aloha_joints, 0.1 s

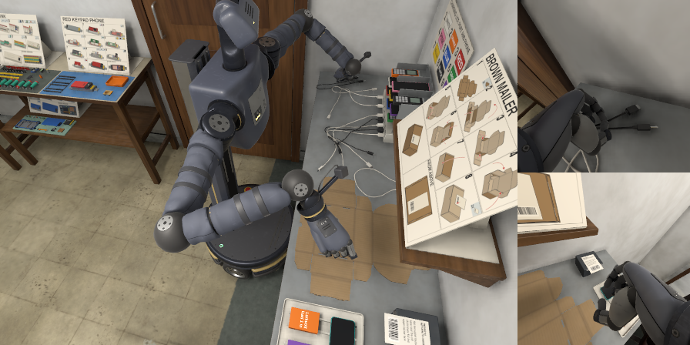R joints 64 84 -50 123 -119 80 -91, 499 -399 1048, 24 24 -94, 71 -71 0, 13, tips 17 28 106, 17 67 108, 6 43 74, -10 40 66, -22 39 60. L joints 82 84 -117 90 -128 83 -8, 350 675 796, 25 32 -91, 79 -62 -1, 0, tips 19 -39 107, 19 -50 108, 7 -45 63, -11 -43 56, -22 -42 51. Torso joints 664. Base. Camera 471 -806 1804, -27 58 -77, 93 35 -6
[1.430, 1.458, -2.049, 1.579, -2.229, 1.443, -0.145, 0.00, 0.019, -0.039, 0.107, 0.019, -0.050, 0.108, 0.007, -0.045, 0.063, -0.011, -0.043, 0.056, -0.022, -0.042, 0.051, 1.114, 1.473, -0.874, 2.140, -2.084, 1.401, -1.595, 0.13, 0.017, 0.028, 0.106, 0.017, 0.067, 0.108, 0.006, 0.043, 0.074, -0.010, 0.040, 0.066, -0.022, 0.039, 0.060, 0.664, 0.000, 0.000, 0.000]

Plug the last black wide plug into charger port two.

[1.389, 1.453, -2.067, 1.622, -2.265, 1.405, -0.084, 0.00, 0.021, -0.058, 0.094, 0.023, -0.033, 0.094, 0.007, -0.045, 0.063, -0.011, -0.044, 0.055, -0.021, -0.041, 0.052, 1.113, 1.474, -0.875, 2.140, -2.084, 1.400, -1.595, 0.14, 0.017, 0.027, 0.106, 0.017, 0.068, 0.107, 0.006, 0.043, 0.074, -0.010, 0.040, 0.066, -0.021, 0.039, 0.060, 0.664, 0.000, 0.000, 0.000]
